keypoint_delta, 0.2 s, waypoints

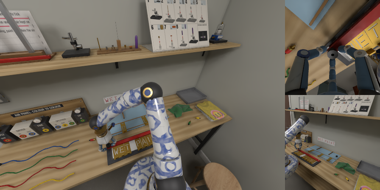R -234 679 307, 1 100 0, 57 -1 -82, 37, tips 0 -26 147, 23 13 147, -23 13 146. Base. Camera 1577, 0 62 78, 100 0 0

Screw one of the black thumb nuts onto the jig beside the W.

R500500501487501477513500519t500503500i498499500m502499500 B500500500
